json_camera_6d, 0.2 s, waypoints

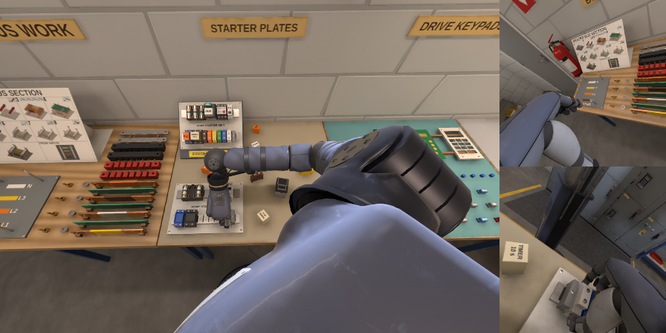R -78 173 701, 2 53 85, 2 85 -53, 33, tips 15 14 124, 14 79 125, 7 45 63, -10 43 56, -22 42 51. L -567 158 250, 0 54 84, 70 61 -39, 96, tips 15 12 123, 21 -106 124, 4 -106 125, -13 -107 122, -28 -104 102. Base. Head -44 57. Camera 727, 0 -54 -84
{"right": {"position": [-0.078, 0.173, 0.701], "rotation": [1.000, -0.024, -0.003, 0.019, 0.850, -0.526], "gripper": 0.033, "thumb": [0.015, 0.014, 0.124], "index": [0.014, 0.079, 0.125], "middle": [0.007, 0.045, 0.063], "ring": [-0.010, 0.043, 0.056], "little": [-0.022, 0.042, 0.051]}, "left": {"position": [-0.567, 0.158, 0.250], "rotation": [0.719, -0.587, 0.373, 0.695, 0.605, -0.387], "gripper": 0.096, "thumb": [0.015, 0.012, 0.123], "index": [0.021, -0.106, 0.124], "middle": [0.004, -0.106, 0.125], "ring": [-0.013, -0.107, 0.122], "little": [-0.028, -0.104, 0.102]}, "base": [0.000, 0.000, 0.000], "head": [-0.768, 1.003]}

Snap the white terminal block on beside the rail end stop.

{"right": {"position": [-0.076, 0.164, 0.688], "rotation": [1.000, -0.022, -0.003, 0.017, 0.851, -0.525], "gripper": 0.035, "thumb": [0.015, 0.013, 0.124], "index": [0.014, 0.078, 0.125], "middle": [0.007, 0.045, 0.063], "ring": [-0.011, 0.043, 0.056], "little": [-0.022, 0.042, 0.052]}, "left": {"position": [-0.566, 0.158, 0.250], "rotation": [0.719, -0.587, 0.373, 0.695, 0.606, -0.387], "gripper": 0.096, "thumb": [0.015, 0.012, 0.123], "index": [0.021, -0.106, 0.124], "middle": [0.004, -0.106, 0.125], "ring": [-0.013, -0.107, 0.122], "little": [-0.028, -0.104, 0.102]}, "base": [0.000, 0.000, 0.000], "head": [-0.768, 1.003]}
